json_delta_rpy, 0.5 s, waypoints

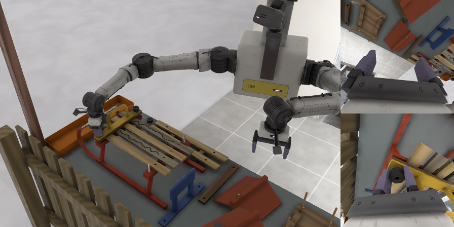R 460 -707 211, 0 0 -100, -96 -26 0, 32. L 599 63 436, 0 0 -100, 0 -100 0, 94. Base. Camera 1547 32 1298, -74 -26 -62, -32 95 -2

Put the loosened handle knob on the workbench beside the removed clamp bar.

{"right": {"position": {"x": 0.0, "y": 0.4, "z": 29.9}, "grip": 0.25}, "base": {"forward": -0.1, "left": -0.1, "turn_left": 0.0}}
